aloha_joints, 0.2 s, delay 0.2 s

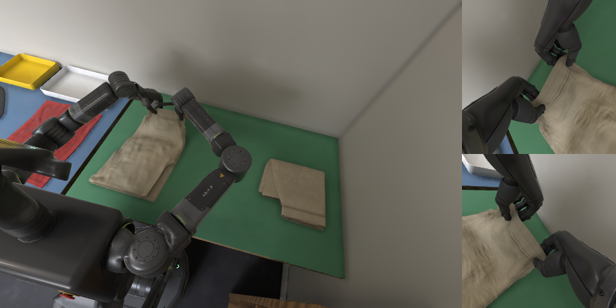R joints 96 29 -85 83 71 -64 31, 618 -81 131, -3 -2 -100, 90 43 -4, 0, tips 16 44 122, 20 59 125, 4 58 125, -13 53 122, -27 55 109. L joints 75 16 -50 80 48 -84 19, 620 42 131, -3 2 -100, -88 47 4, 2, tips 17 -43 122, 21 -60 126, 4 -59 125, -13 -53 122, -27 -54 109. Torso joints 218. Base. Camera 3 -367 885, 54 3 -84, 22 -97 11
[1.308, 0.277, -0.878, 1.393, 0.837, -1.458, 0.333, 0.02, 0.017, -0.043, 0.122, 0.021, -0.060, 0.126, 0.004, -0.059, 0.125, -0.013, -0.053, 0.122, -0.027, -0.054, 0.109, 1.668, 0.510, -1.479, 1.447, 1.239, -1.120, 0.543, 0.00, 0.016, 0.044, 0.122, 0.020, 0.059, 0.125, 0.004, 0.058, 0.125, -0.013, 0.053, 0.122, -0.027, 0.055, 0.109, 0.218, 0.000, 0.000, 0.000]

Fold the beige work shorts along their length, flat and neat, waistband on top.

[1.309, 0.311, -0.856, 1.510, 0.847, -1.520, 0.387, 0.00, 0.017, -0.058, 0.116, 0.020, -0.044, 0.120, 0.004, -0.052, 0.122, -0.013, -0.053, 0.122, -0.027, -0.055, 0.109, 1.697, 0.554, -1.462, 1.562, 1.226, -1.163, 0.609, 0.00, 0.017, 0.059, 0.116, 0.020, 0.046, 0.120, 0.004, 0.052, 0.122, -0.013, 0.052, 0.122, -0.027, 0.055, 0.109, 0.218, 0.000, 0.000, 0.000]
